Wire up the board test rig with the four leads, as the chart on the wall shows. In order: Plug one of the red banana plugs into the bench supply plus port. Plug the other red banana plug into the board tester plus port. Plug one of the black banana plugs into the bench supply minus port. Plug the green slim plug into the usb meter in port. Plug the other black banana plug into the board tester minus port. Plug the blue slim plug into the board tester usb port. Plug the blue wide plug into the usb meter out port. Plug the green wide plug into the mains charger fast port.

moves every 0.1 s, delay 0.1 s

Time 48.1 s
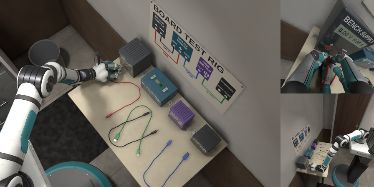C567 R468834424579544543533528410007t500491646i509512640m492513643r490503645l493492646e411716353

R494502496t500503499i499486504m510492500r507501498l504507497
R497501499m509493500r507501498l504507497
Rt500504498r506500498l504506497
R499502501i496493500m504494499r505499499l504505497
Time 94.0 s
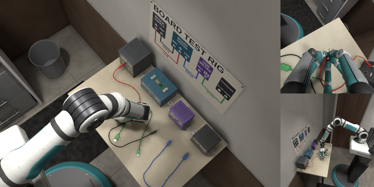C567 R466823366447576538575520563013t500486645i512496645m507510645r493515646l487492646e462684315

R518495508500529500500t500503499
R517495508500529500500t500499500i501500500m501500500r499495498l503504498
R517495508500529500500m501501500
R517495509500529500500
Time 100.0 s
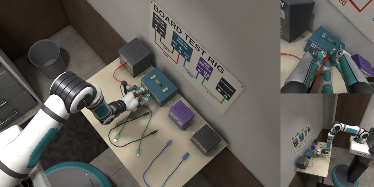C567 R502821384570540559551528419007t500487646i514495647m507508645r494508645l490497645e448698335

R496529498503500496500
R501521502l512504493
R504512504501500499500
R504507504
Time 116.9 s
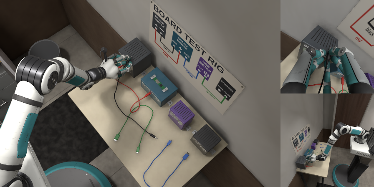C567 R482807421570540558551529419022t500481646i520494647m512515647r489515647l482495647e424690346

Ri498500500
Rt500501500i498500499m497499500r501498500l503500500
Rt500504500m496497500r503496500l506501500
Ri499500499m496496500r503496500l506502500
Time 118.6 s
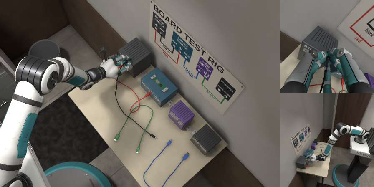C567 R482807421570540559551529419006t500488645i515495646m508509645r495507644l491496645e424690345

R495498495
R489499491t500510494i482506489m489486489r509487490l517507489
R485504488t500508496i486505492m491489492r507490493l514505492
R483514488500500499500t500508495m490489491
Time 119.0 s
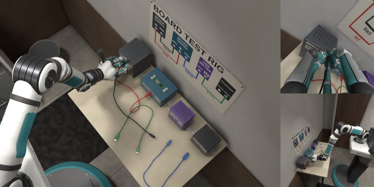C567 R478807417570541558551528419006t500488645i515495646m508509646r495508645l491496645e422687345

R486524489501500499500l514506491
R492534494502500498500
R497538499502500498500
R499540501502500498500
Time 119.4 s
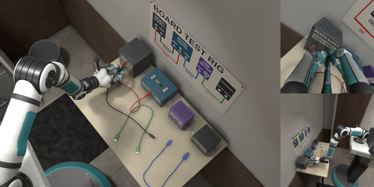C567 R473819414571537559552529419006t500488645i515495646m508509646r495508645l491496646e420699349

R501536501502500498500
R502528502501500498500t500509495i484506491m490487490r508488491l515506490
R504518504i485505492m490488491r507489492l514506491
R504510505
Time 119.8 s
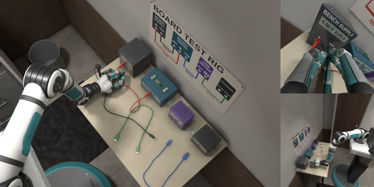C567 R474831414572534560552529420006t500488645i514495646m508509646r495508645l491496645e421712351

R504505504
R503503503
hold
hold
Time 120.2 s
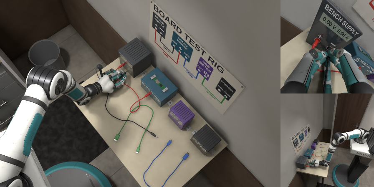C567 R475832415572534560553529420007t500488645i514495646m508509646r495508645l491496646e422714350

R500501502500501500500
R501503503501506498500
R501505504502511497500
R501504505502508498500
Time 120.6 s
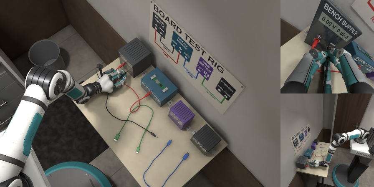C567 R476833416578532554546529416007t500488645i514495646m508509646r495508645l491496646e419717351

R502502504
R504501503500501500500
R504501503
R504501505
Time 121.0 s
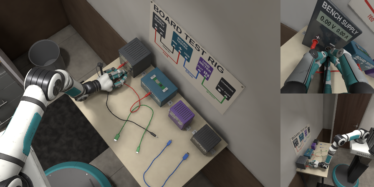C567 R477833416580531552544530415006t500488645i514495646m508509646r495508645l491496646e418718351

R506501506i484506490m489487490r508488491l515506490
Rt500511493i482506488m488485488r509487489l518506488
Rt500509494i484506490m490487490r508488491l516506490
Rt500511494i483506489m489485489r509487490l517506489
Rt500512493i481507487m487484487r510485488l519507487
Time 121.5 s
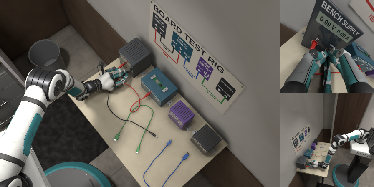C567 R478833417580531552544530415006t500488645i514495646m508509646r495507644l491496645e419719351

R502502503t500516490i476508483m485480482r513481484l524509482
R504502505t500522484i468511474m480473473r518475475l531511473
R506502506i467511473m479473472r518474474l532511472
R507502506t500522484
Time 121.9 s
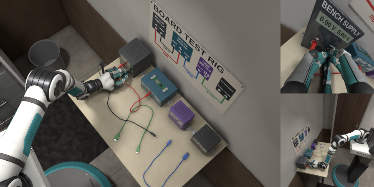C567 R478833418580531552544530415004t500490645i514495645m507509645r495507644l491497645e419719351

R508502508m480472472r519474474l532511472
R509502509l532511471
R510502509
R510502509
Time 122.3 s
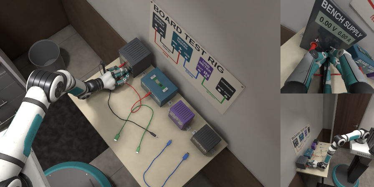C567 R480833419580531552544529415004t500490644i513496645m506510645r494507644l491497645e420721351

R512502511
hold
hold
R508501507
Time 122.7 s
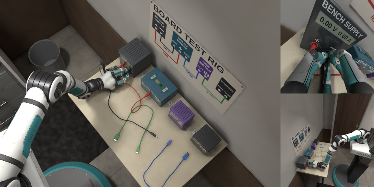C567 R480834419580530552544529415004t500491644i513497645m505510645r494507645l491497645e420721351

R505500505
R502500502
R500500500
R500500500
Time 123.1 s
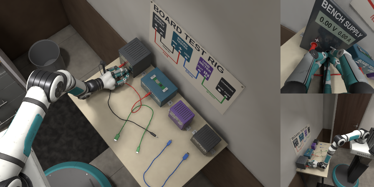C567 R480833419580530552544530415004t500490644i513496645m505510645r494507645l491497645e420720351

hold
hold
R502501501t500519486i471509477m483474475r517477476l529510475
R502501502t500507494i484504489m492487488r508489489l514505488
R501500501498499501500t500493501i502499499m503502499r497505500l495499499
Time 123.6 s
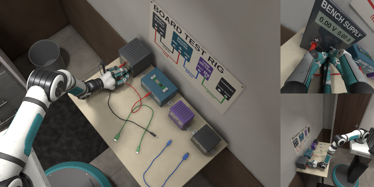C567 R480833419580531552544530415005t500489644i513496645m506510645r494507644l491496645e420720351

R498499499497498503500t500488502i508497501m508508501r493511502l488497501
R494496495496497506500t500487503i509497502m509509502r493513503l487497502
R491494492495497508500t500493501r494511502l488497502
R489489491494496508500t500498500i503499501m502503501r498504501l492498502
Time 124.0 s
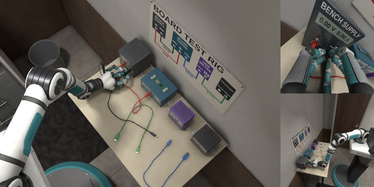C567 R477831417575539553545529416030t500476647i521493646m514518646r487519647l478493646e421712351

R487486490493496508500t500501500r500499500l495498501
R486484489494496508500r501498500l501500500
R486485489495496507500l503501500
R490490492496498505500l504501500
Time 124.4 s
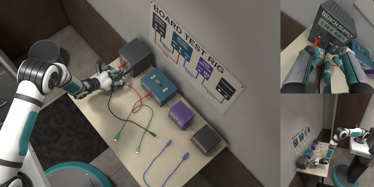C567 R471825411566552554548527416030t500477647i522493646m514519647r487519647l476492647e420696348

R495496497
R499500500499500501500
R500501501
hold
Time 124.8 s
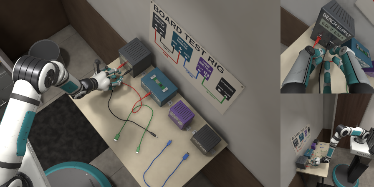C567 R469823410565555553548526416030t500477647i522493646m514519647r487518647l478493647e420693348

hold
R503501496499506500500t500496500i503499500m502502500r498503500l497499500
R505501489499514501500
R507501482499521502500
R509501478499526502500
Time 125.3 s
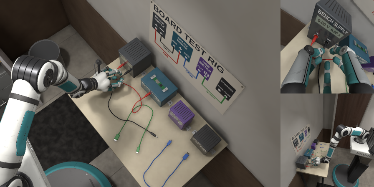C567 R471823406571556544535526410035t500474647i524492646m515520646r485521647l476492647e418693348

R510500476498528502500m500501500
R511501476498528503500
R512501476499529503500
R512501476500529503500
